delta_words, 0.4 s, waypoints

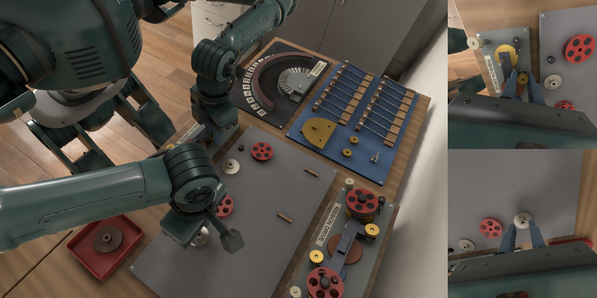R -37 509 178, -1 100 1, -57 0 -82, 28. L -12 513 408, 0 100 1, 59 1 -81, 22. Base. Camera 550, 2 81 58, 100 -2 0

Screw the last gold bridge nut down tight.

R right 0 L right 0 cw 47 close 8 B500500500
